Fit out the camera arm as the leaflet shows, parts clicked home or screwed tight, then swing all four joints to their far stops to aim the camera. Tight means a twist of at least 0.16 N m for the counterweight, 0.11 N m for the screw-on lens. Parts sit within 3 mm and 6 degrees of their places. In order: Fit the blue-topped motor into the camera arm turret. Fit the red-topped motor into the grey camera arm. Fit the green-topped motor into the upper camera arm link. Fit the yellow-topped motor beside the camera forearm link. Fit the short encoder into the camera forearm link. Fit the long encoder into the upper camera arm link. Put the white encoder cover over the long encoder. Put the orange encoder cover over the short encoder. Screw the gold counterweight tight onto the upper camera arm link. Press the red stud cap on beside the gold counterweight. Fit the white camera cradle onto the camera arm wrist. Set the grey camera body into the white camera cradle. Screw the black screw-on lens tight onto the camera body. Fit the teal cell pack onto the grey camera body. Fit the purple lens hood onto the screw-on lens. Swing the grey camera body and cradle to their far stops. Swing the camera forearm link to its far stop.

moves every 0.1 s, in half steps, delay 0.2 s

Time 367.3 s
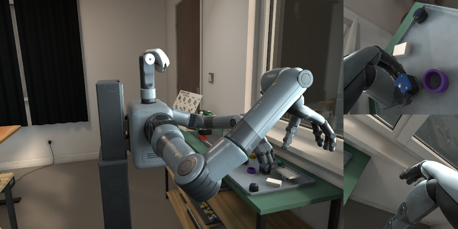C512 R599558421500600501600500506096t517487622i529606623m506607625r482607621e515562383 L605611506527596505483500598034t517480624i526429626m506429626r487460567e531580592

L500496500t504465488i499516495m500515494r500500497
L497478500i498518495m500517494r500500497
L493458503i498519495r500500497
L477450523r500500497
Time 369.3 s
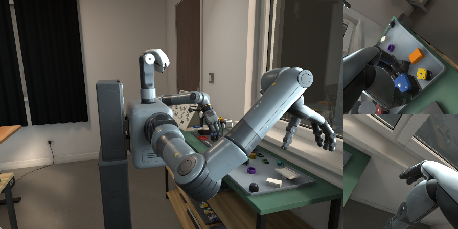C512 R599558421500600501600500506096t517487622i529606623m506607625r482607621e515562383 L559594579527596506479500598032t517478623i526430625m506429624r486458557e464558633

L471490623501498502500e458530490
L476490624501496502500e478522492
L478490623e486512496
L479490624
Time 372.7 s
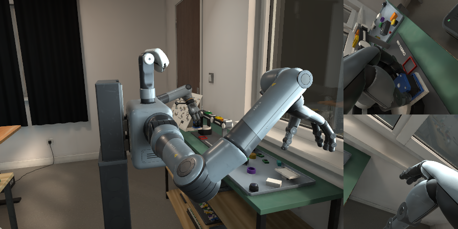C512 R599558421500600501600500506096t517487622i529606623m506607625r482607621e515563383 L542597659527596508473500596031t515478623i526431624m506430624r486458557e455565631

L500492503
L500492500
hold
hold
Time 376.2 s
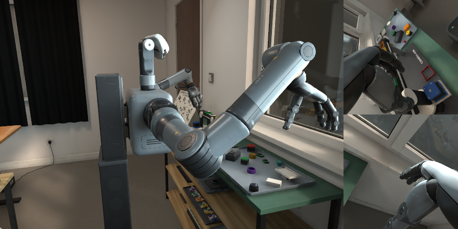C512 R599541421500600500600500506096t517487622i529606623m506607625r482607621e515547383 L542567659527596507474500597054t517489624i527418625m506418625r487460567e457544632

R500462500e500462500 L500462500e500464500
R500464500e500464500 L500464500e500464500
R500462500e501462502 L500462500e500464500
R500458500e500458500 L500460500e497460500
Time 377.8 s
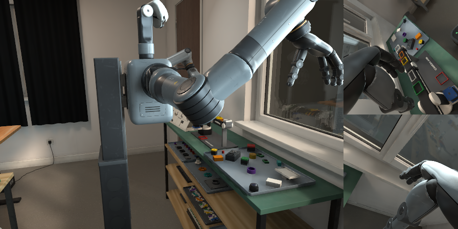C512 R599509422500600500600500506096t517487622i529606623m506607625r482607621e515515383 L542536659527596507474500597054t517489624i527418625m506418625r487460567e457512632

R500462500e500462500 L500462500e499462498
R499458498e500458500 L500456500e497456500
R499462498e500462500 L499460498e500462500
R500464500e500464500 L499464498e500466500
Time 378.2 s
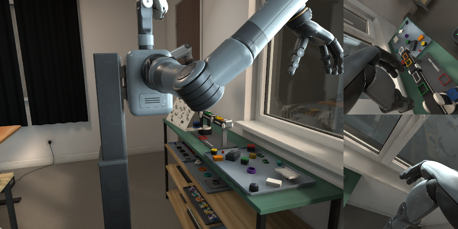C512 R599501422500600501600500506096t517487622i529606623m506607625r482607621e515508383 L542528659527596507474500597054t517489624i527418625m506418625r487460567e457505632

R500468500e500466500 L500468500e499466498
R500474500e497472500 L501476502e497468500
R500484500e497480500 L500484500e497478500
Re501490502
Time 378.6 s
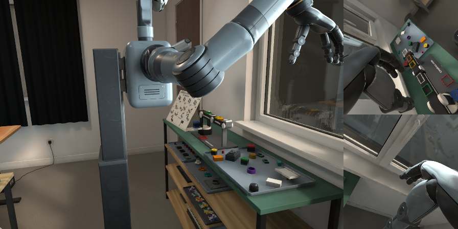C512 R599494421500600501600500506096t517487622i529606623m506607625r482607621e515500383 L542520659526596507474500597054t517489624i527418625m506418625r487460567e457497632

hold
hold
hold
B499500496
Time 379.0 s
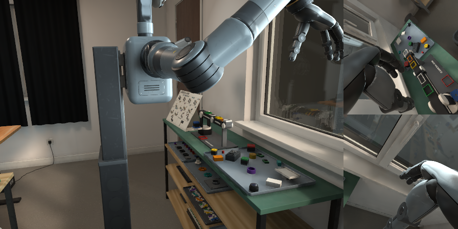C512 R599493421500600500600500506096t517487622i529606623m506607625r482607621e515497383 L542519659526596507474500597054t517489624i527418625m506418625r487460567e457493632

B497500486
B494500471
R496498495 L500498497 B491500455
B488501442
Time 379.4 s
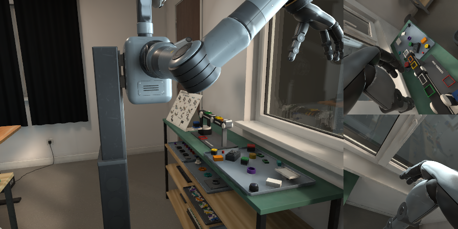C512 R597493419500600500600500504096t517487622i529606623m506607625r482607621e513497382 L545519657527596506476500597054t517489624i527418625m506418625r487460567e458493632

R495500494500500500500 L501496494 B486501433
B485501428
B485501426
R498498501 B485501428
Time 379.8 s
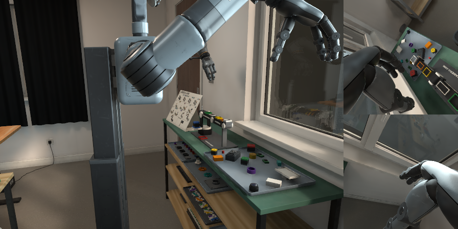C512 R574493395500600500599500486096t517487622i529606623m506607625r482607621e488498375 L566519639527596502493500600054t517489624i527418625m506418625r487460567e474493631

B486501433
B488501441
R501500502 B490501452
B493501466
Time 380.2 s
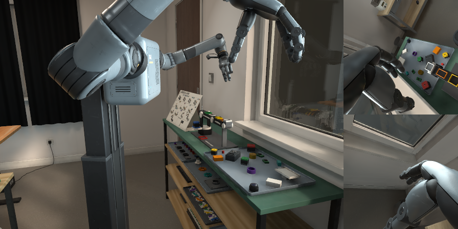C512 R543492373500600500594500466096t517487622i529606623m506607625r482607621e454498372 L586519614527596496514500599054t517489624i527418625m506418625r487460567e495493624

L500502503 B496500482
R505498503 L501502504
R507498505 L502502506
hold
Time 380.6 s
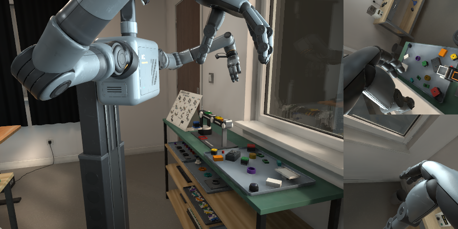C512 R528493366500600500590500457096t517487622i529606623m506607625r482607621e437498373 L593519601527596494523500597054t517489624i527418625m506418625r487460567e505493619

hold
hold
hold
hold
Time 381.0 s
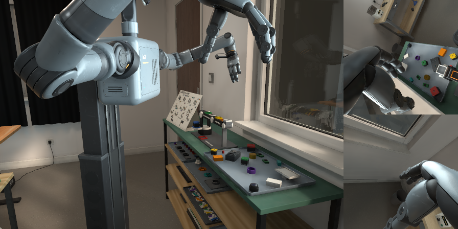C512 R530492367500600500591500458096t517487622i529606623m506607625r482607621e437497373 L593519603527596494523500597054t517489624i527418625m506418625r487460567e505493619

hold
hold
L500506497t500501500i500499500m500499500
L501516492
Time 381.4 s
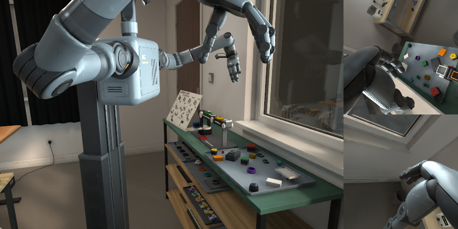C512 R530492366500600500591500458096t517487622i529606623m506607625r482607621e437497373 L593519603527596494523500597054t517489624i527418625m506418625r487460567e505493619

L508546484502502499500
L514580476504502499500
L520606471
L524618466503502498500e508542491
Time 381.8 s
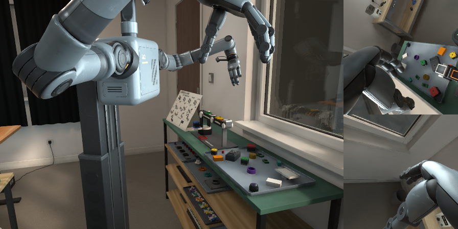C512 R529492366500600500591500458096t517487622i529606623m506607625r482607621e437497373 L594526600527596494524499597056t517489624i527417625m506417625r487460567e505496619

L525624464505502496500
L523624464506502498500
L521622463
L521622463503502498500
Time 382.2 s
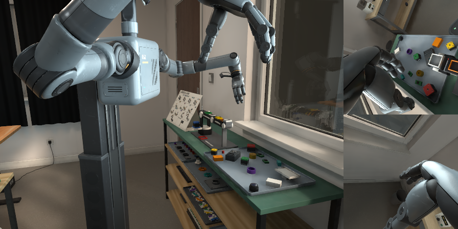C512 R530492366500600500591500458096t517487622i529606623m506607625r482607621e437497373 L599552593527596497525496597056t517489624i527417625m506417625r487460567e507505617

L524624466505502496500
L524624466505502496500
L524620466505502496500
L522612467
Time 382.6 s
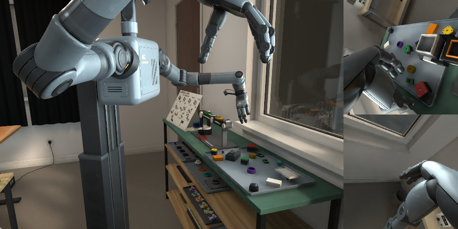C512 R530492366500600500591500458096t517487622i529606623m506607625r482607621e437497373 L604578585528596500526493596056t517489624i527417625m506417625r487460567e512518611

L519586472503500498500
L514558479504500499500
L508530491
hold
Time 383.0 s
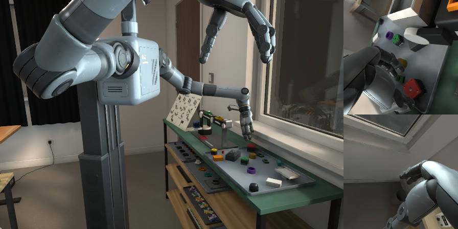C512 R530492366500600500591500458096t517487622i529606623m506607625r482607621e437497373 L609599579529596501527490596056t517489624i527417625m506417625r487460567e519528601

hold
hold
hold
hold
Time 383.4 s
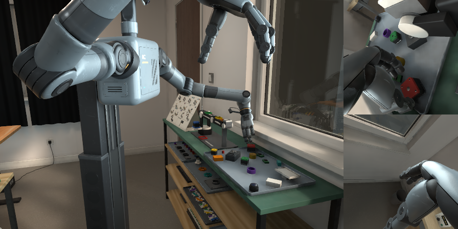C512 R530492366500600500591500458096t517487622i529606623m506607625r482607621e437497373 L609602578529596502527489596056t517489624i527417625m506417625r487460567e521529598

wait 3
L504520499
L510540497500502500500
L513548494
L513542497
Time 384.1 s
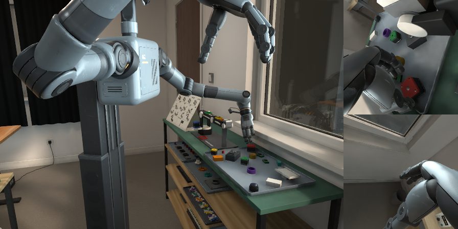C512 R529492366500600500591500458096t517487622i529606623m506607625r482607621e437497373 L610603578529596502527489596056t517489624i527417625m506417625r487460567e521530597

L506524498
L500506500
hold
hold
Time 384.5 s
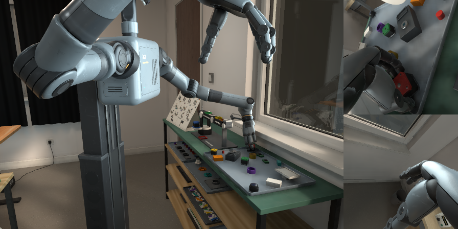C512 R530493366500600500591500458096t517487622i529606623m506607625r482607621e437497373 L612612577529596502528490596056t517489624i527417625m506417625r487460567e526532590

L500500500t500497500i500502500m500503500
L500502500t500492500i499508500m500509500
L500502500t500488500i499511500m500512500
Lt500489500i499512500m500512500
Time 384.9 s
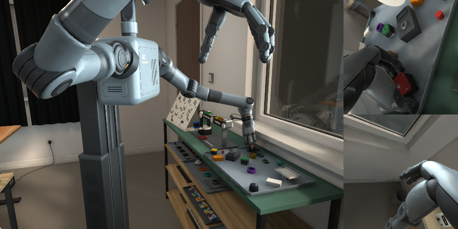C512 R529492366500600500591500458096t517487622i529606623m506607625r482607621e437497373 L612612577529596502528489596055t517489624i527417625m506417625r487460567e526532591

Lt500490500i500499500m500499500
Lt500495499i500503499m500503499
Lt502481495i499509497m500509496r500500498
L500496500t503471491i499519496m500518494r500500497
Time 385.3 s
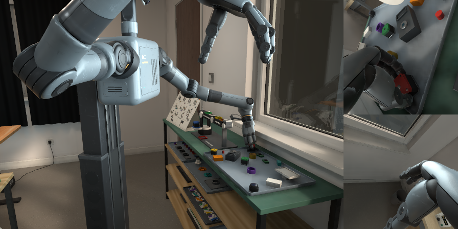C512 R530492366500600500591500458096t517487622i529606623m506607625r482607621e437497373 L612612577529596502528490596039t517482624i526426625m506426626r487460567e526532591

L496474501t503468489i498519495m500518493e487490523
L491446502t503467489i498520496m500519494r500500497e475482543
L481414505r500500497e464472557
L475390507
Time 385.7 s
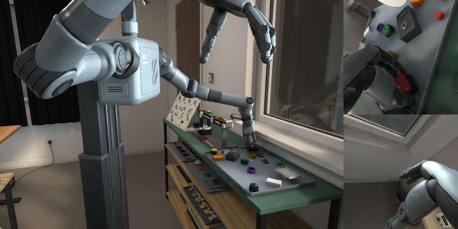C512 R530493366500600500591500458096t517487622i529606623m506607625r482607621e437497373 L612610577529596502528489596036t517479623i526426624m506427624r487460564e525531592

L472378507r500500497
L471376508
L471376508
L468382515498498501500r500499497
